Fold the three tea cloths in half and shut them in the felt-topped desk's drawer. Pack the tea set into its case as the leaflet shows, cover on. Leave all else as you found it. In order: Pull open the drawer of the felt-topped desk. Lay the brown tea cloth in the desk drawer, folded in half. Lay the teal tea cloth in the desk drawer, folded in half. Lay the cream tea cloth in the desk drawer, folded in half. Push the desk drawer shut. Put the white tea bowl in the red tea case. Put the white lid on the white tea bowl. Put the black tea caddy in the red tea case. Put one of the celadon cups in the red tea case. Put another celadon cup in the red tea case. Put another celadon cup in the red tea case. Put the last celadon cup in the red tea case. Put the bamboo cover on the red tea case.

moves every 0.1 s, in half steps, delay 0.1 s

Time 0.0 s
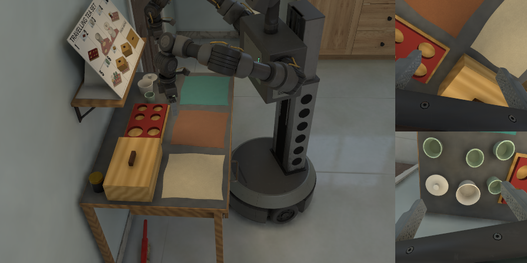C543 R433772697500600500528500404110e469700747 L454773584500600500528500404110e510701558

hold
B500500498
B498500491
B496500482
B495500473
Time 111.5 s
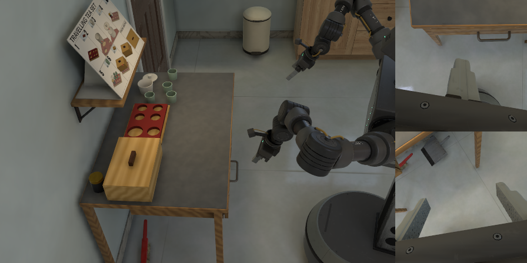C543 R592790659447582522539500592098e657708691 L536790518460591515536500593000e573712449

hold
hold
hold
hold
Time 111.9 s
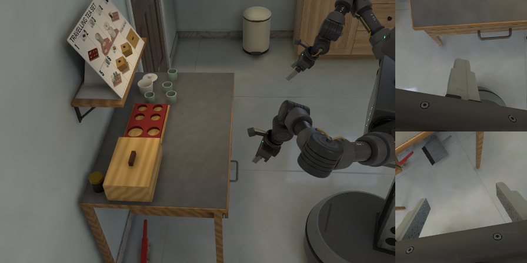C543 R592790659447582521537500593098e657708691 L536790517460590516537501593000e573712449

hold
B503500495
B513500481
R499500503 B524499463
L495504507 B532499452
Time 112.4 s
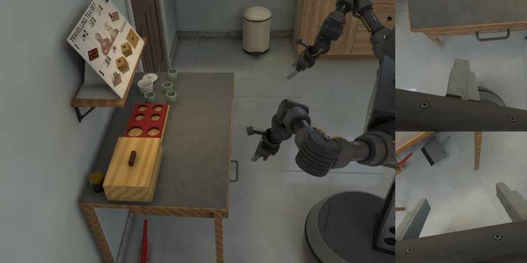C543 R593789661447582523540500592098e658708692 L534790521460590517539500592000e569712452

R497506508 L495504509 B531499453
B524499464
B512500482
R505492491e497492495 L506494490 B508500497
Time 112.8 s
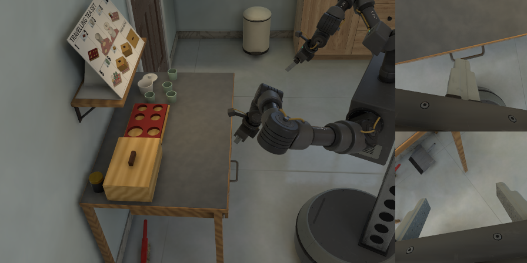C543 R597791679451582529551500586098e667708700 L519791547464591521551501586000e546712473

B514500502
B527500501
B538500500
B548500500
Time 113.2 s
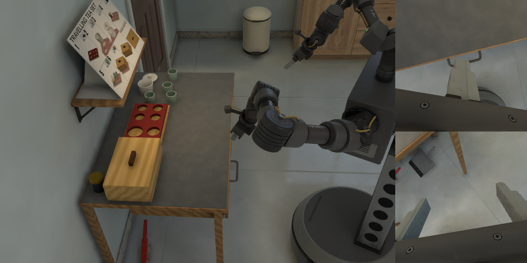C543 R591789682451582530552500586098e658707705 L513790551463590522551500586000e536712479

B555500500
B561500500
B566500500
B567500500
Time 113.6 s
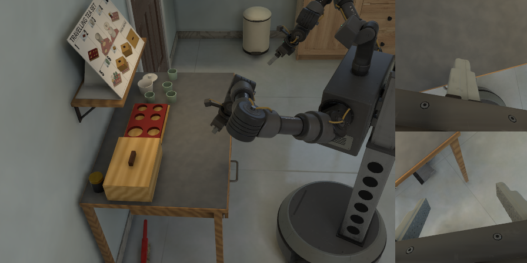C543 R570789695451582530552500586098e636707718 L492790564463590522551500586000e514712492

B567500499
B565500499
B561500500
B556500500
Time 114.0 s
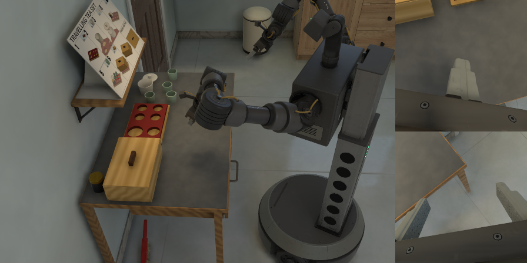C543 R546790710451582530552500586098e612707732 L468790579463590522552501586000e490712507

B547500500
B538500500
B527500500
B516500500
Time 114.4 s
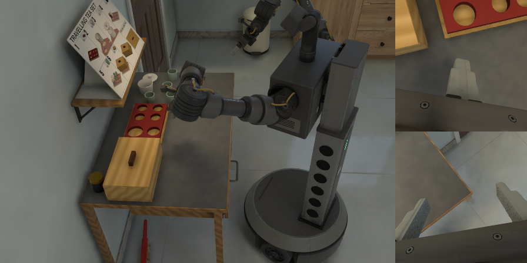C543 R529790720451582529552500586098e598707741 L451790589464591521552501586000e476712516

B507500502
B506500512
B512500527
L497502499 B520501543
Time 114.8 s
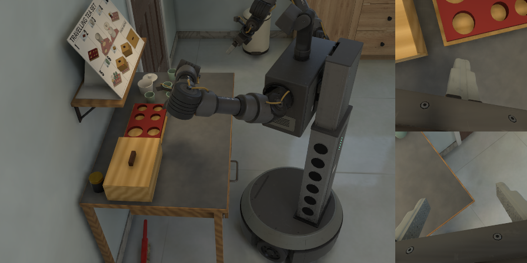C543 R525789720450582529551500586098e594707742 L449790588463590521550501586000e475712515

R491504500 L493506499 B526501555
R492502497 L496504497 B531502565
B533502569
R501498497 L503498496 B534502571
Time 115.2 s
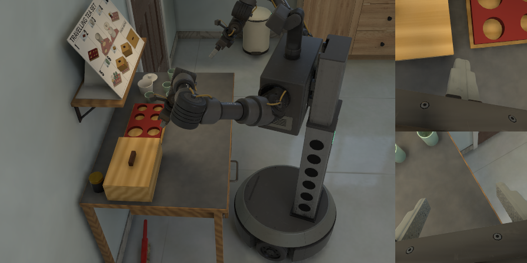C543 R493790710446582519534500594098e551707743 L442790566460591514534501594000e482712497

B532502568
B530502564
B525501551
L503498501 B519501538
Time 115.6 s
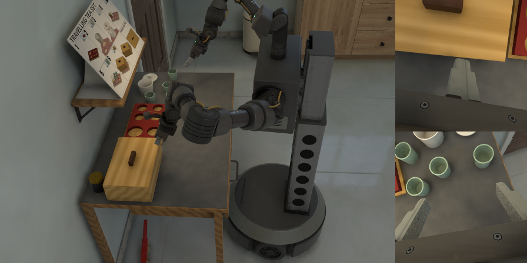C543 R461790692444582509516500599098e514707737 L439790542458591506515500599000e491712482

R504498503 B511500523
R504498505 L502496504
R506498504 L502496504
L502498504
